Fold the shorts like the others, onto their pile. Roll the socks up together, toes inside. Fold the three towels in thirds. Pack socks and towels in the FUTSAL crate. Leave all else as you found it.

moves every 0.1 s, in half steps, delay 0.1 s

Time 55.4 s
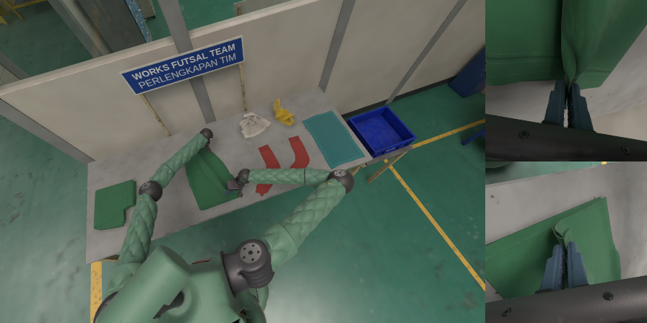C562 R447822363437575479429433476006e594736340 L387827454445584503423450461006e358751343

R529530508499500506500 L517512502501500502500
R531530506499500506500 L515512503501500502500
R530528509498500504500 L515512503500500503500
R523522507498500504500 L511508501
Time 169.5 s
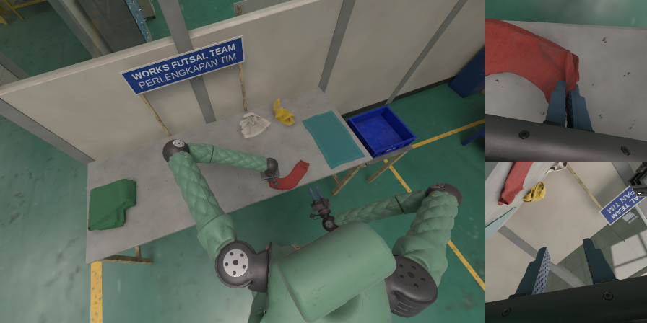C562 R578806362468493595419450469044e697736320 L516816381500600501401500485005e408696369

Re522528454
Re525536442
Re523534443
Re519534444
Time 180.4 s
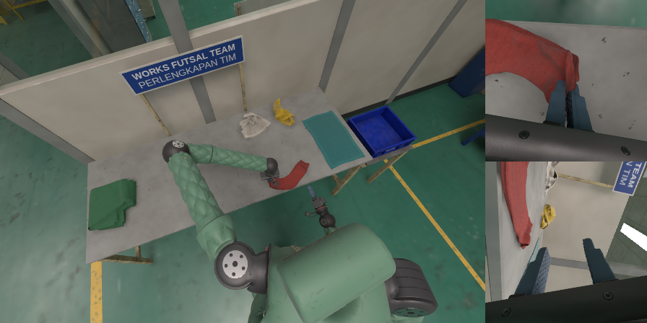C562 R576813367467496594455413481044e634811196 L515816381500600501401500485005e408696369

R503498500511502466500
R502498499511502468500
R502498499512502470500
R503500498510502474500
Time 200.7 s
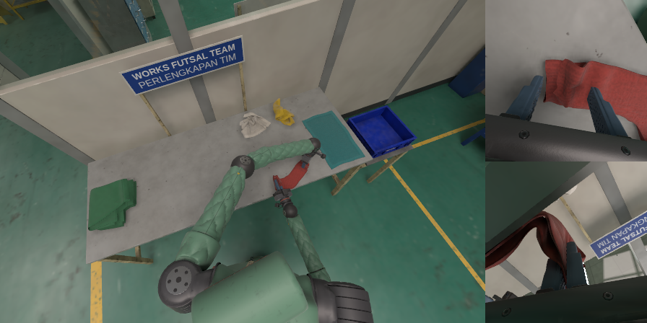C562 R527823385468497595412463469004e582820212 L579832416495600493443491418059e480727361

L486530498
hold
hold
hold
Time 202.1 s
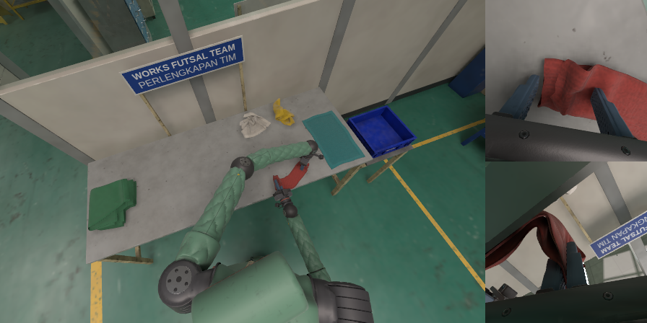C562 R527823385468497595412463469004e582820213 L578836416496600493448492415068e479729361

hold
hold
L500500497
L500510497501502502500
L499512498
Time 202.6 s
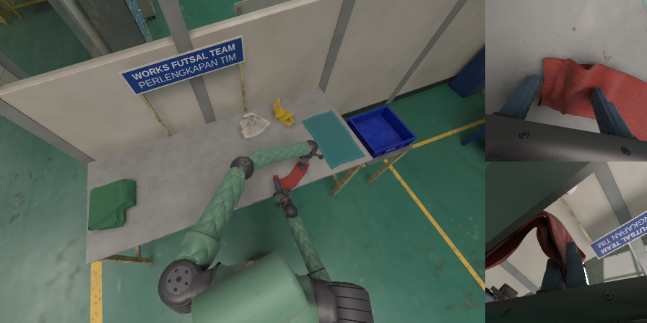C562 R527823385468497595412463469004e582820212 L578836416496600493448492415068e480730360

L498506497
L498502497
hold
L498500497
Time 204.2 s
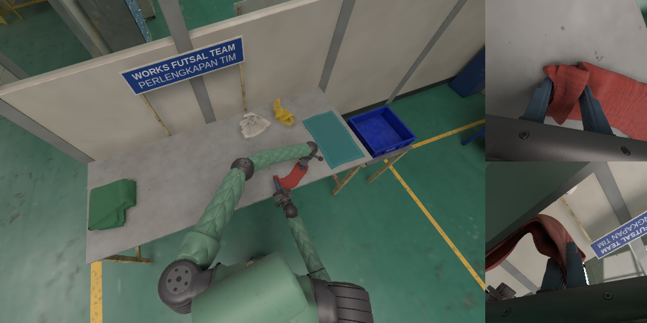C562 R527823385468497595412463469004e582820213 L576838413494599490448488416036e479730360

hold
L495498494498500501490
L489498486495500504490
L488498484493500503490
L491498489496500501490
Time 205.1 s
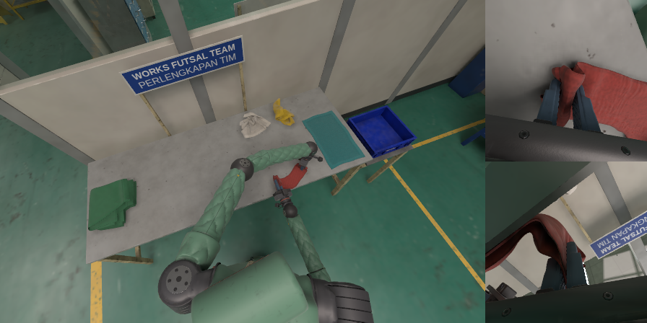C562 R527823385468497595412463469004e582820213 L575838411492599487448484416009e479731360

hold
L498498497
hold
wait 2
L502494503
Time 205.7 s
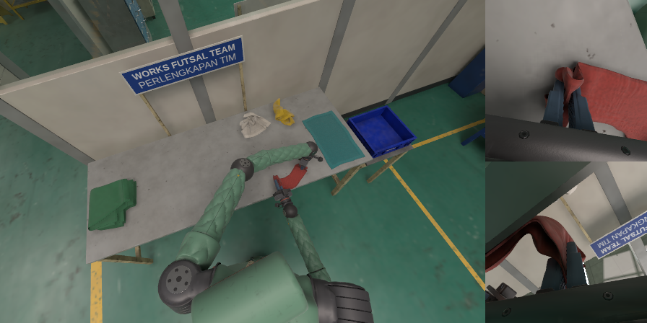C562 R527823385468497595412463469004e582820213 L575838411491599487448484416008e479731360

L509490508502504499500
L517488509502512499500
R499498498 L522486508502518499500
R498500497 L524488504500520500500
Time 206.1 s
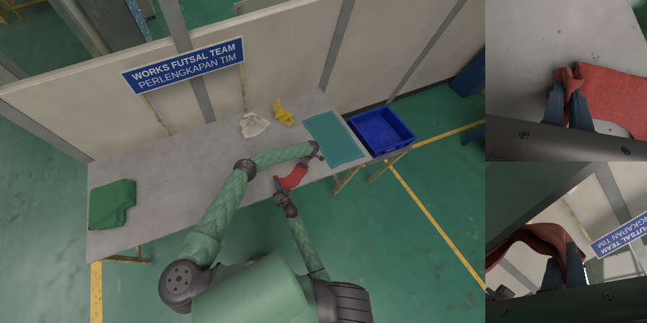C562 R527824385468497595412463469004e582820213 L578836413491599488442485420008e484731358

R498502497 L521490501500522500500
R496504498 L522492495500524500500
R497504500 L519492492502522499500
R497504500 L516494488502520499500
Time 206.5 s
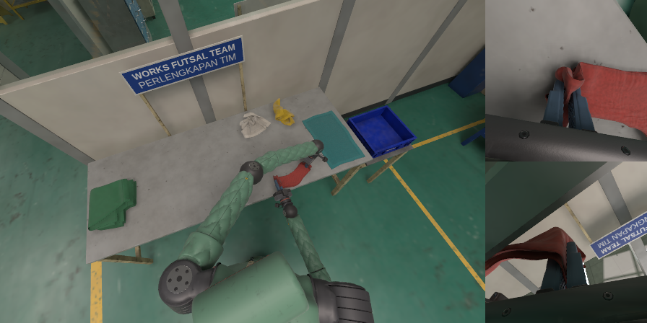C562 R527825385468497595412463469004e582820213 L584835413489599489429484431008e491731355

L510496490503514500500
R498500497 L504496492500508500500
L501496494500502500500
hold
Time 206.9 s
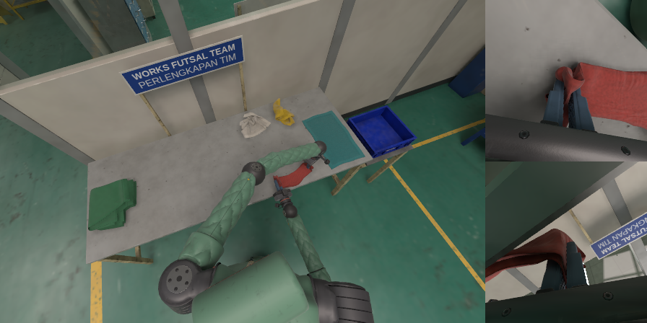C562 R527825385468497595412463469004e582820213 L585835412488599490425484436008e492731355

hold
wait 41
R497498500500500503500
R499498498498500507500
R499498498496500508500
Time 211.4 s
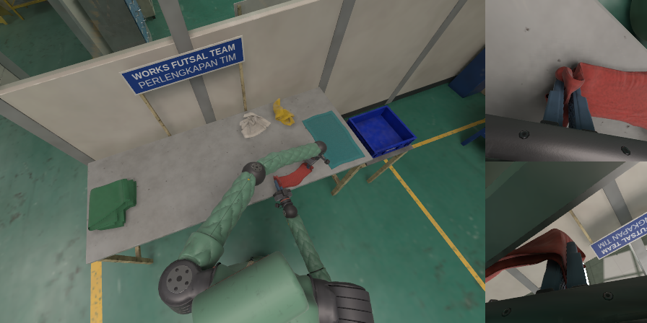C562 R527826385468497595413462470004e582820213 L585835411488599490425484436008e492731354

R499498498496500511500
R499498498494500515500
R502498499492500519500
R502496499492500522500
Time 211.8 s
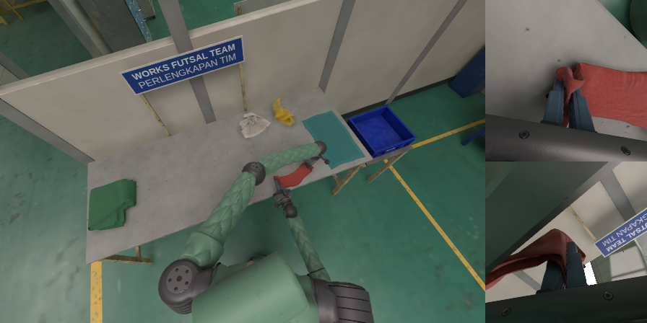C562 R527826385469498595417453471004e582820212 L585835411488599490425484436008e492731354

R503496500493500526500
R503498500491498527500
R503500500489498532500
R503498500487500536500
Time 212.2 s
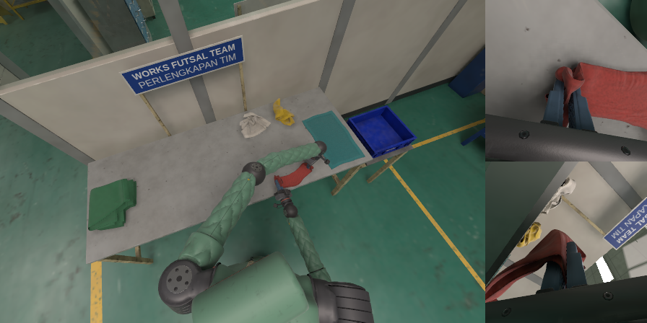C562 R528826386469498595428436474004e583820213 L585835411488599490425484436008e492731354

R502498499486500537500
R502498499487498538500
R504498499487498541500 L496494498
R506498501485498545500
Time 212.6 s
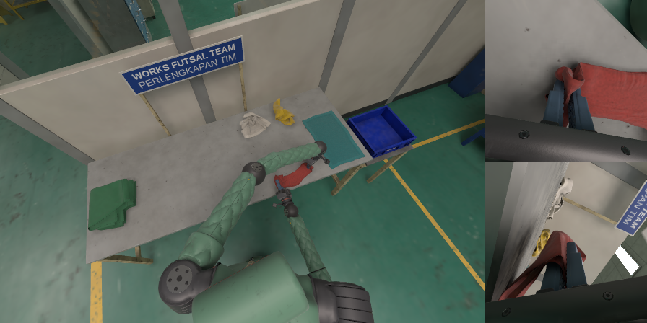C562 R529826386469498595449416481004e584819213 L585835411488599490425484436008e492731355

R504498502484500544500
R504498502483500547500
R503498500483498549500
R504498499483498549500
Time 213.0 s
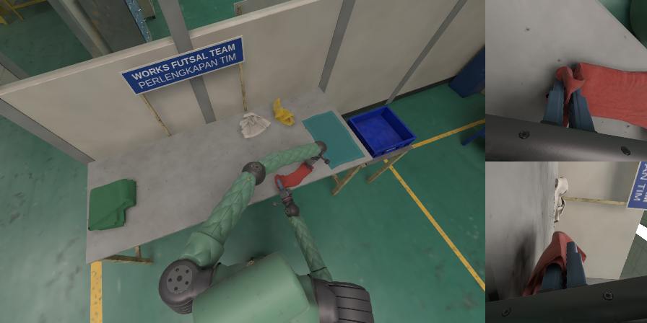C562 R531826387469499595480402492004e585819214 L585835411488599490425484436008e492731355

R504498499483498549500
R506498501483500549500
R506498501483500549500
R503496500483500549500
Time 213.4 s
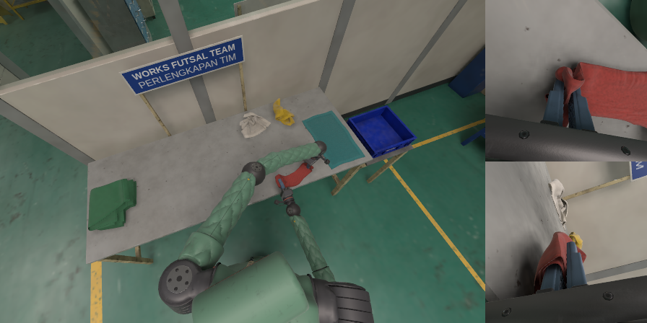C562 R532827387469499595516401504004e586819214 L585835411488599490425484436008e492731355

R504496499483498549500
R506496501484498551500e518496516
R506496501484500551500
R504496502485500548500e508498514
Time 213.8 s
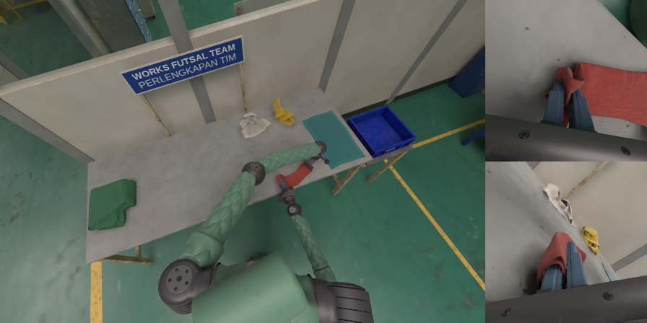C562 R534827388468499595551415516004e589819215 L585835411488599490425484436008e492732355

R503496500485498545500e502496512
R502494499485498545500
R504494499485500542500e511496514
R504494502487500541500e508496514
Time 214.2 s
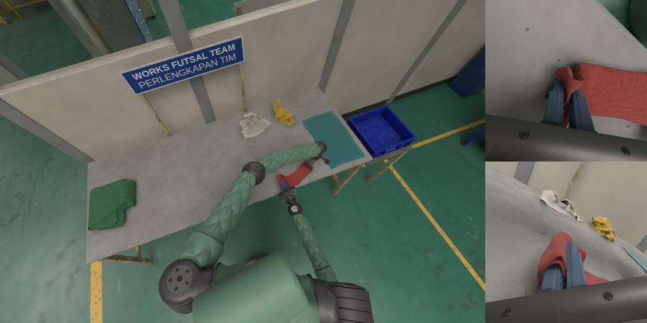C562 R535827388468499595576439525004e590818215 L585835411488599490425484436008e492731355

R503494500487500538500e504498512
R503496500489498537500e500498510
R503496500489498534500e500500510
R503496500489500534500e500500510
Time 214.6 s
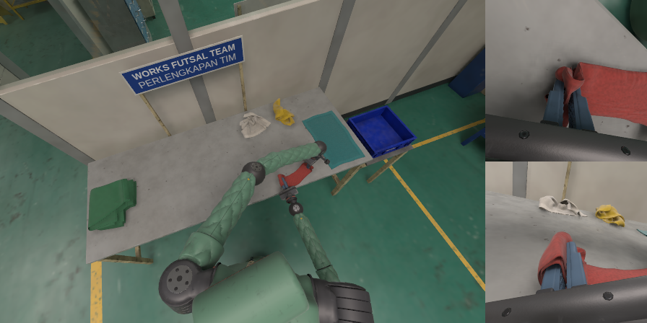C562 R537826389468499595588463529004e591818216 L585835411488599490425484436008e492731355

R503496500491500533500e503498510
R502496499491500527500
R502496499492500525500
R502496499493500521500
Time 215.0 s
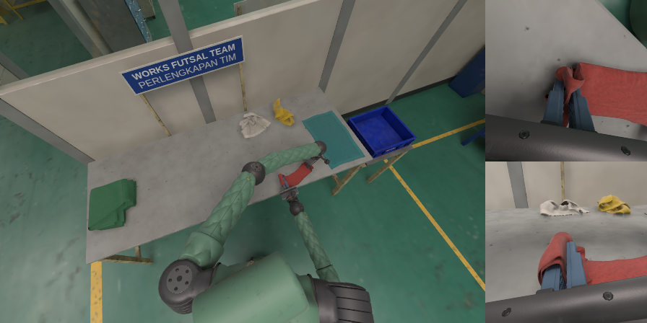C562 R537826389468499595594485531004e591818216 L585835411488599490425484436008e492731355

R502496499495500517500
R500498497497500512500
R499498498496500508500
R496498498498500504500
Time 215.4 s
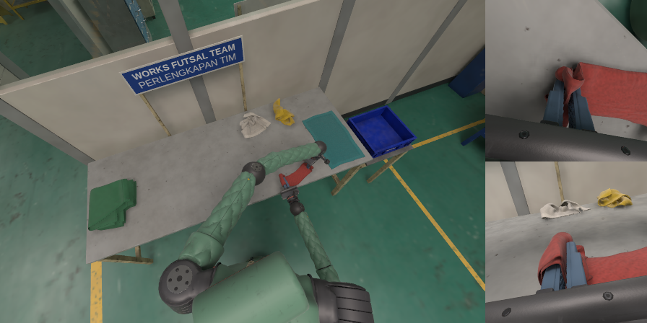C562 R538826389468498595595496531004e591818216 L585835411488599490425484436008e492731355

hold
hold
R499496498
hold
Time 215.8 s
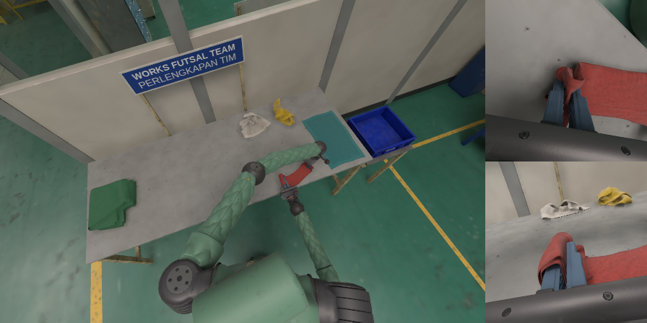C562 R538826389469499595595497531004e591818216 L585835411488599490425484436008e492731355

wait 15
R498496497500500503500
R498498497498500504500
R499498498498500507500
R500496500497500510500
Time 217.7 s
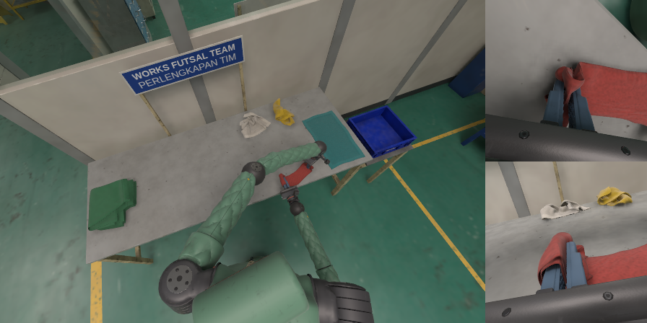C562 R538826389469499595595499531004e591818216 L585835411488599490425484436008e492731355

R500496500496500511500
R502498499494500515500
R502498499494500518500
R502498499493500521500
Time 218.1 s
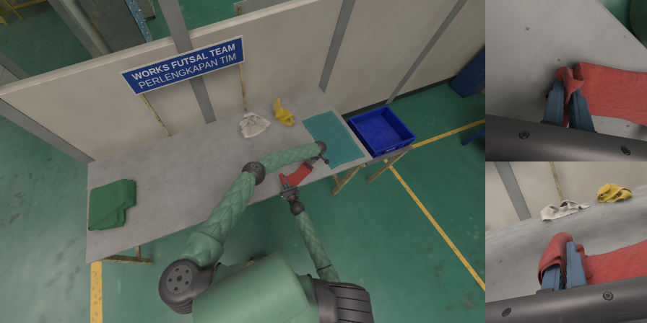C562 R539826389469499595595509531004e591818216 L585835411488599490425484436008e492731355

R503496500493500523500
R504498499490500526500
R504498499490500529500
R506498501490500529500
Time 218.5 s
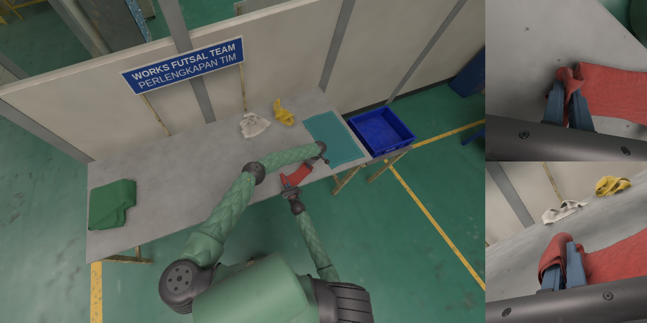C562 R540826390469499595592527530004e592818216 L585835411488599490425484436008e492731355

R506498501489500532500
R506498501489500534500
R506498501487500536500
R506498501486500540500
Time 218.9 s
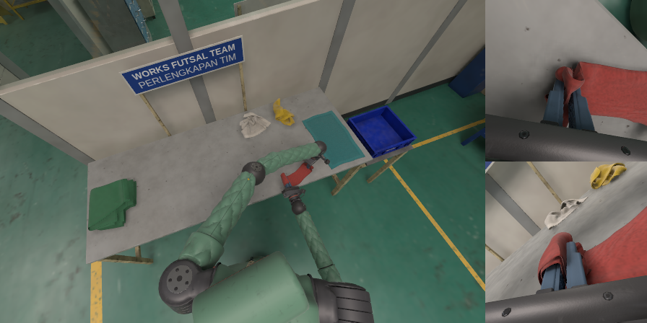C562 R542827390469499595582550527004e594817217 L585835411488599490425484436008e492731355

R507498502486500540500
R507500502487500541500
R508498501485500542500
R508498501484500544500
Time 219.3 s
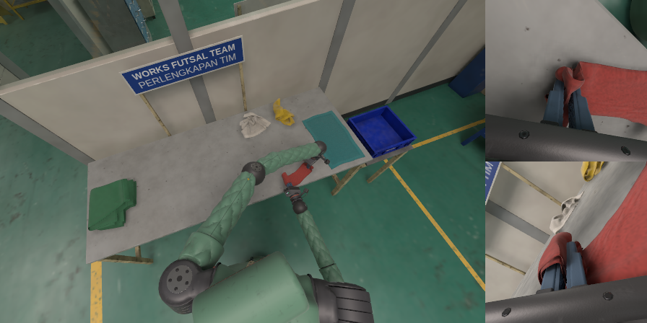C562 R544827391470500595564574521004e596817217 L585835411488599490425484436008e492731355

R508498501483500547500
R508498501483500547500
R507498502485500545500
R507498502485500545500
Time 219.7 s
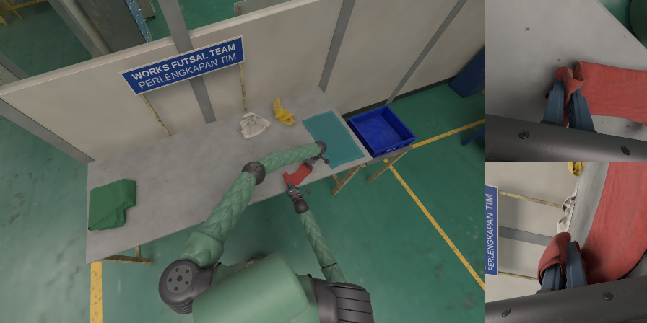C562 R546827392469501595535593510004e598816218 L585835411488599490425484436008e492731355

R507498502483500547500
R508498501483500549500
R508498501485500548500
R508498501483500547500
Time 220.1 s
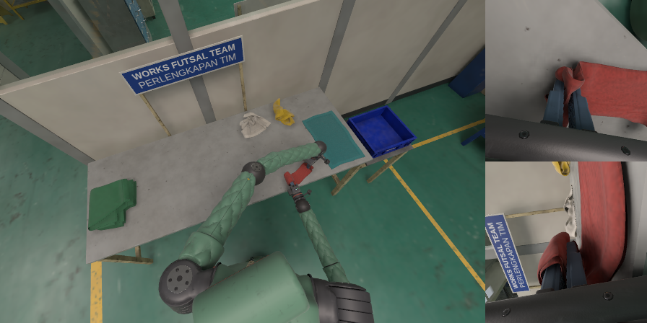C562 R548828392469501595501600499004e601815219 L585835411488599490425484436008e492731355

R508496501483500547500
R507496502483500547500
R507496502483502547500
R506496501484502544500
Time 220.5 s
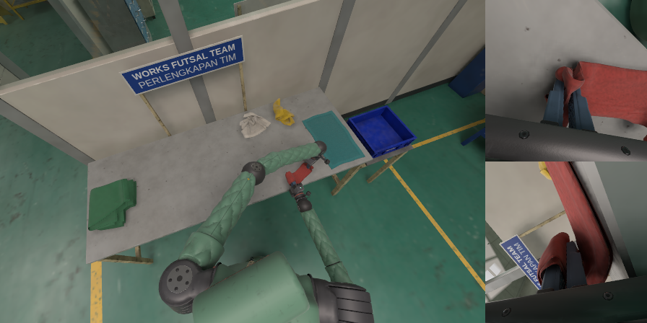C562 R550827393469502595467594487004e603815220 L585835411488599490425484436008e492731355

R506496501485500542500
R507496499487500541500e514494514
R508496501487500541500e511494514
R506496501487500538500e508496514
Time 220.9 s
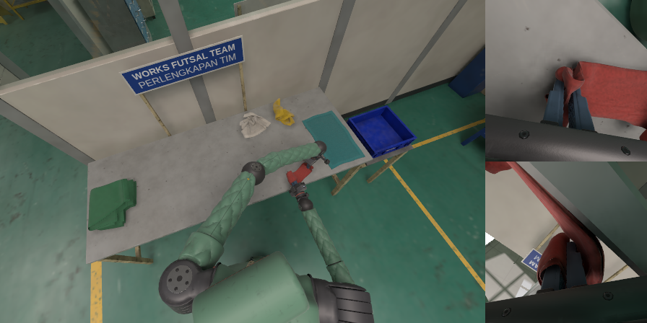C562 R552827394469503595441577478004e604814220 L585835412488599490425484436008e492731355

R506496501489500537500e511494514
R506496501489500537500e511494514
R506496501489500534500e512492516
R506494501489500532500e512492516
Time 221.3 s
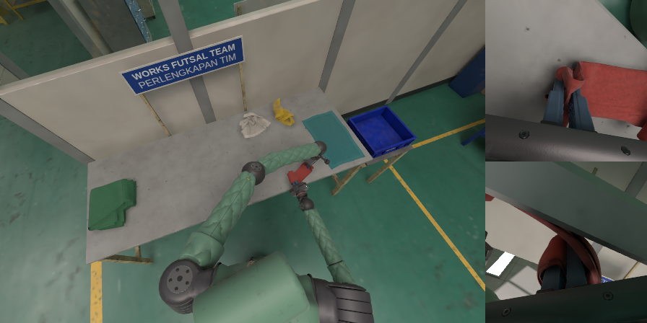C562 R554827394469503595422556473004e605814221 L585835411488599490425484436008e492731355

R503494500491500527500e511492514
R503496500493500526500e511494517
R503496500493500523500e512494516
R503496500493498521500e510492512
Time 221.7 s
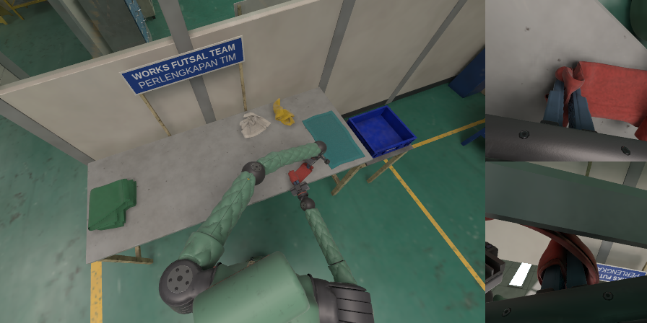C562 R555827395469503595412538470004e607813221 L585835411488599490425485436008e492731355

R503494500495498519500e508492514
R500496500495500519500e510494515
R500494500495500519500
R503492500495500519500
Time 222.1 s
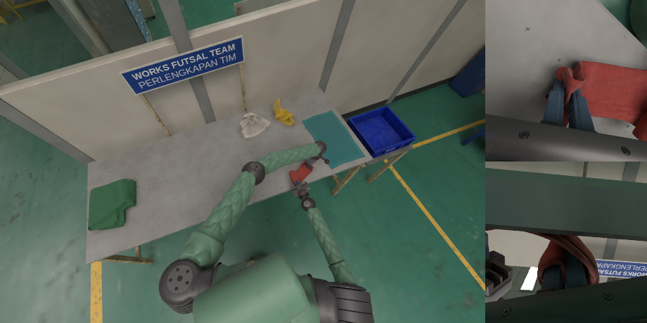C562 R556827395469503595409529469004e609812222 L585835411488599490425485436008e492731355

R502494499497500518500
R499496498497500512500
R499496498
hold
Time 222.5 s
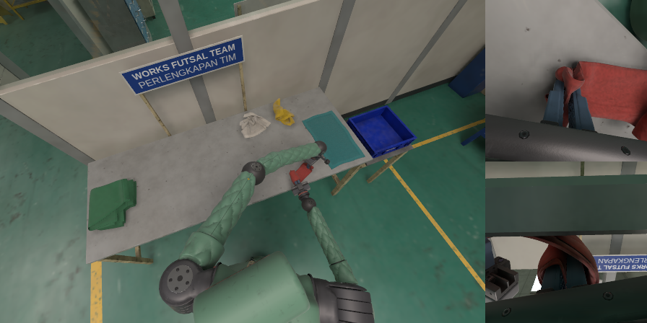C562 R556827395468502595407520468004e608813222 L585835411488599490425485436008e491731355

hold
hold
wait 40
R499496498494500515500 L495496494500502500500
R499498498489502532500 L494496492499506498500
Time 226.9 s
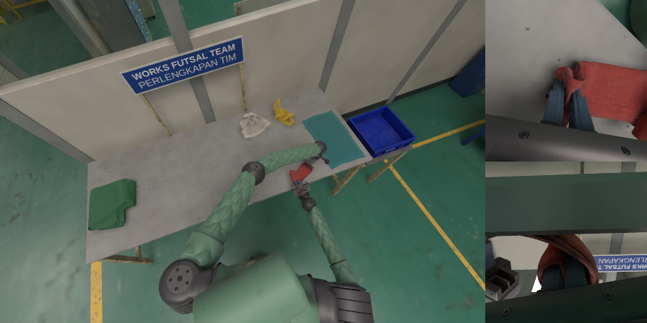C562 R556827395468502595407519468004e608813222 L585835411488599490425484436008e491731355

R499498498489502537500 L494496492498506501500
R496498498489500537500 L493496491498504501500
R496498498487500536500 L493496491498504501500
R498498497486500537500 L491498492500504500500
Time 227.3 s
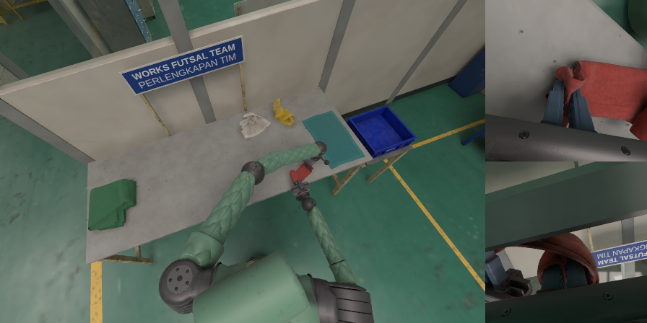C562 R556827395468502595406491469004e608813222 L584835410487599489423483439008e490731356

R499498498487500536500 L494498492500504500500
R499498498489502537500 L492496493500506500500
R499498498487502538500 L493496491498506501500
R498498497487500538500 L493496491498504501500
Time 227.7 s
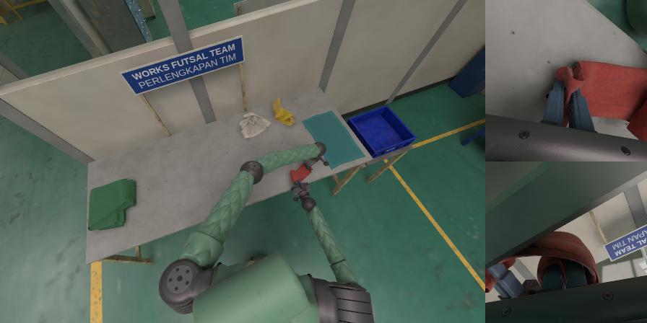C562 R556827395468502595411464471004e608813222 L583836409486599489421483442008e489731356

R499498498489500537500 L493496491498504501500
R499500498487502536500 L493496491500504500500
R497498500487502536500 L493498491500506500500
R496498498487500538500 L493498491
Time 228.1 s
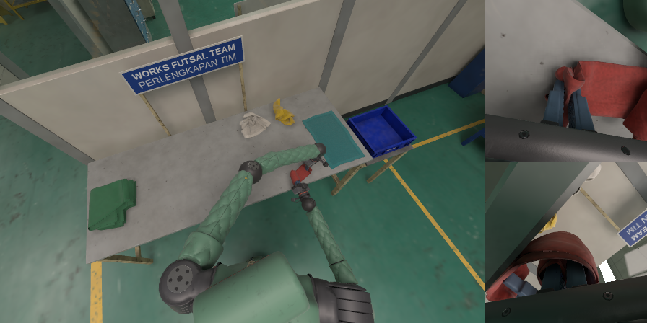C562 R556828395469503595425439477004e608813222 L582836408485598489419482444008e487731357

R498498497487500538500 L491498492500504503500
R499498498487500536500 L491496492500504503500
R499498498487500536500 L493496491500506500500
R499498498489502537500e492504509 L491496492500506500500
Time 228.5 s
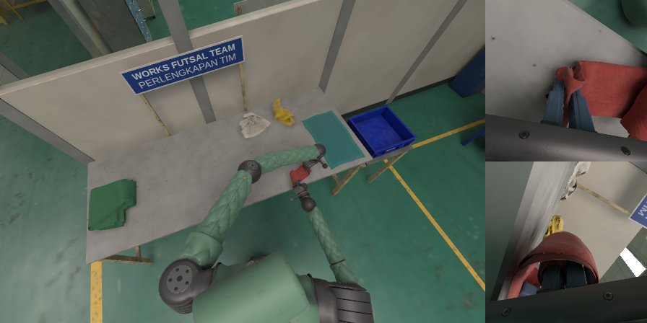C562 R556828395468503595444419483004e609813222 L581836406484598489418480447008e486731357

R498498497489502537500e488504507 L491496492
R496498498487500536500 L493496491498504501500
R497498500487500536500 L491498492498506501500
R499498498487500538500e495504509 L493498491
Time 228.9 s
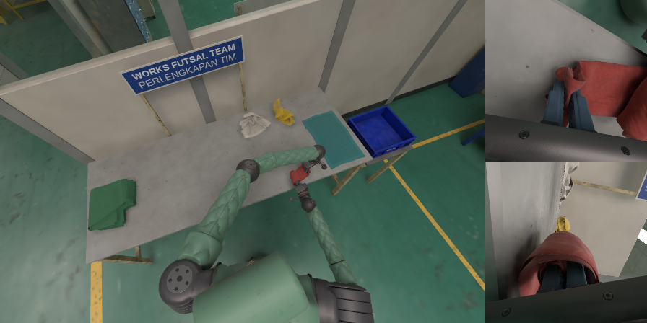C562 R556828395468502595468406492004e608813222 L580836405483598489416480450008e485731358

R499498498489502537500 L493498491500504500500
R498498497486502540500 L493496491500504500500
R496498498486500540500 L491496492498504501500
R499498498487500538500 L491496492498506501500
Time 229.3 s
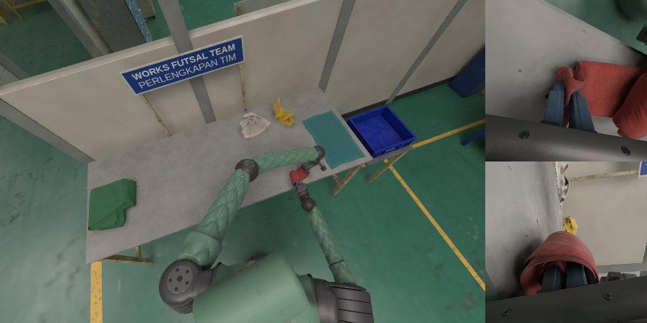C562 R556828395468503595494400501004e607813222 L579836404482598489415479452008e483731359

R499498498489500537500 L493498491
R498498497489502537500 L491498492501504502500
R498498497487502536500 L489498493501504502500
R496498498486500537500 L489496496498506501500
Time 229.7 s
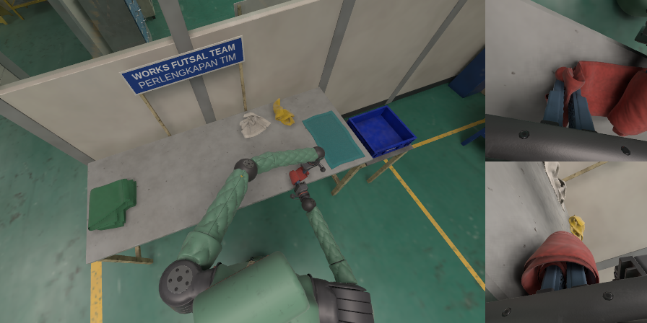C562 R556829395468502595521403509004e607813221 L577837402480598490413478455008e482730359

R497498500487500538500e499500511 L489496496498506501500
R499498498489500537500 L491498495
R499498498487502536500 L491498495500504500500
R499498498486502537500 L489498496500504500500e513502494
